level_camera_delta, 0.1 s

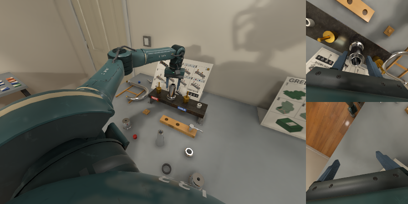R 494 139 -47, 0 100 1, -31 -1 95, 110. L 124 360 579, 0 100 0, -97 0 26, 56. Base. Head 47 40. Camera 533, 0 64 77, 100 0 0

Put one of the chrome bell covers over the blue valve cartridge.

R500500500 L501499499500500500503 B500500500 E499500
